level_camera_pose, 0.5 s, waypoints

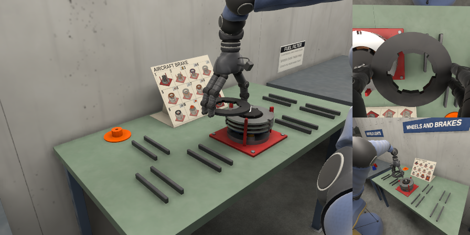R 156 342 861, -2 100 -2, -81 -3 -58, 145, tips 0 -84 177, 15 84 177, -15 84 177. Base. Camera 513, -2 41 91, 100 4 0
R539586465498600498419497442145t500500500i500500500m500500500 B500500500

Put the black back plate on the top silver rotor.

R559581480499600498421498439131t500539504i500472505m500472505
